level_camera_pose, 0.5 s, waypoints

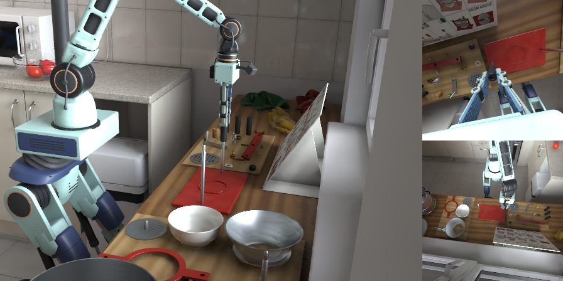R 59 462 1468, -1 100 0, -25 -1 -97, 21. Base. Camera 663, 1 34 94, 100 -3 0
R515616617499600500475499403021 B500500500

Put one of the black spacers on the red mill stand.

R515637617500600500475500403011
